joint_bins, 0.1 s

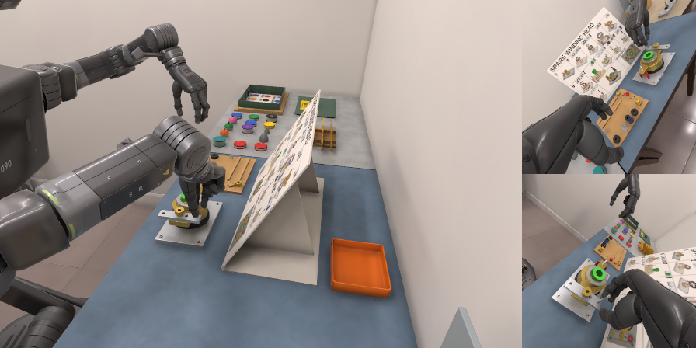R joints 103 42 -87 95 113 -63 -33, 507 -91 100, 0 2 -100, 14 99 2, 17, tips 15 31 125, 24 63 125, 6 63 125, -10 40 66, -22 39 59. L joints 92 76 -60 121 94 -75 11, 434 274 162, 0 0 -100, -81 58 0, 61, tips 15 -9 124, 24 -85 126, 6 -85 125, -10 -40 66, -21 -40 59. Torso joints 191. Base. Camera 619 -703 533, 2 87 -50, 100 -1 3

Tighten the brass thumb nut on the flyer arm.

128 128 128 128 128 128 128 45 128 128 128 128 128 128 128 128 128 128 128 128 128 128 128 128 128 128 128 128 128 128 162 128 128 128 128 128 128 128 128 128 128 128 128 128 128 128 128 128 128 128
